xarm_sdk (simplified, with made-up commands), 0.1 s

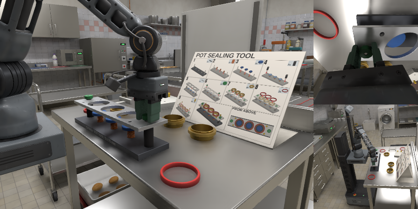R 341 -314 107, 0 0 -100, -22 98 1, 29. Base. Camera 24 -754 273, 60 76 -24, 78 -62 -1
arm.set_servo_cartesian([341.3, -314.2, 107.0, 179.7, -0.2, -167.3])
arm.set_gripper_position(263)
base.move(0.0, 0.0, 0.0)

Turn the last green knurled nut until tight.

arm.set_servo_cartesian([342.2, -313.2, 106.9, 180.0, -0.1, -196.1])
arm.set_gripper_position(229)
